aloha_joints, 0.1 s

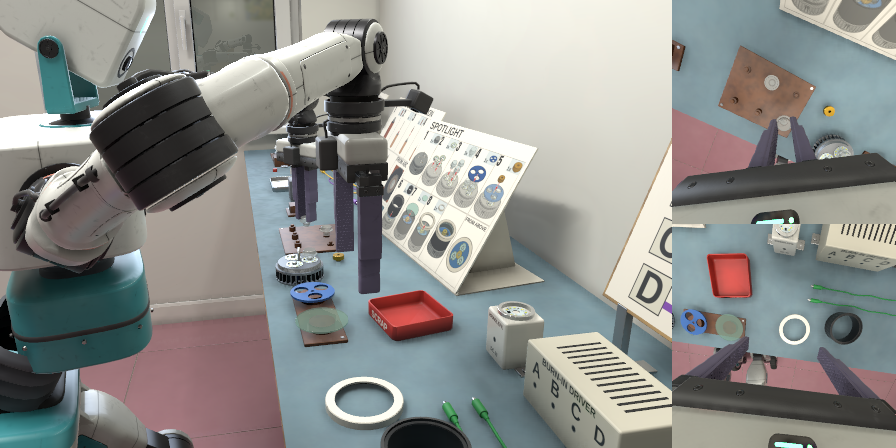R joints 147 62 -124 109 -61 100 -127, 379 -326 971, 0 0 -100, -20 -98 0, 128. L joints 111 41 -106 90 -75 88 -110, 502 228 862, 1 0 -100, 40 -92 0, 23. Torso joints 216. Base. Camera 103 -953 1243, 35 88 -31, 93 -38 -2
[1.938, 0.724, -1.848, 1.579, -1.304, 1.540, -1.917, 0.18, 2.569, 1.082, -2.165, 1.895, -1.069, 1.738, -2.225, 1.00, 0.216, 0.000, 0.000, 0.000]

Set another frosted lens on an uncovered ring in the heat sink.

[2.005, 0.671, -1.848, 1.616, -1.232, 1.560, -1.477, 0.14, 2.568, 1.084, -2.166, 1.896, -1.071, 1.736, -2.225, 1.00, 0.217, 0.000, 0.000, 0.000]
